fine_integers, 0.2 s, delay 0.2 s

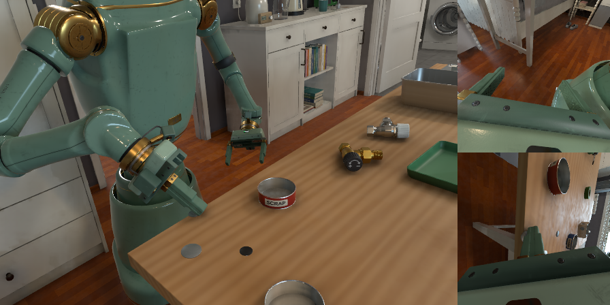R 513 -336 815, 73 19 -66, 64 16 75, 0. L 305 150 624, 32 -84 -45, -95 -28 -15, 110. Camera 852 -707 1168, -52 73 -45, 83 55 -8
51257,-33560,81533,15248,19532,8932,0,30538,15037,62377,17795,-14644,12377,11000

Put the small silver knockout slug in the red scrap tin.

49631,-33404,82959,14216,16881,10359,8,30558,15037,62370,17787,-14653,12382,11000
